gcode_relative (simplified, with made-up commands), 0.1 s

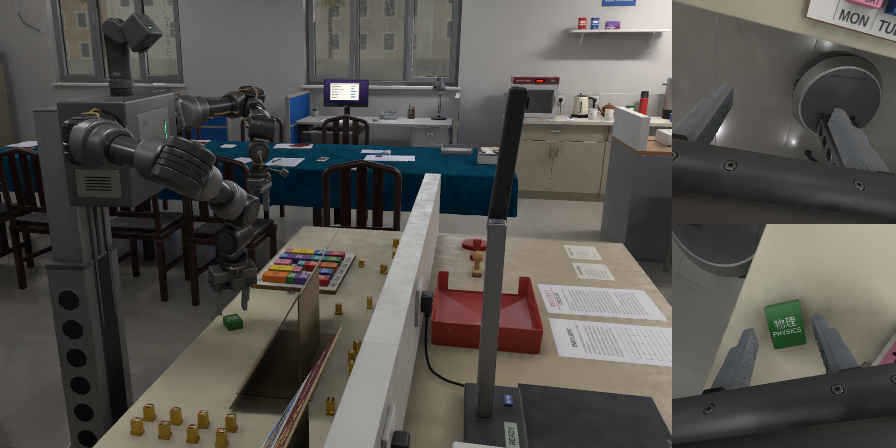R 390 -236 53, -12 19 -97, 85 53 0, 54. L 340 369 144, 1 0 -100, -12 -99 0, 95. Base. Camera 782 -1626 678, -9 96 -28, 100 9 0

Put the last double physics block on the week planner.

T1 G91 G1 X0.2 Y-0.1 Z-7.2
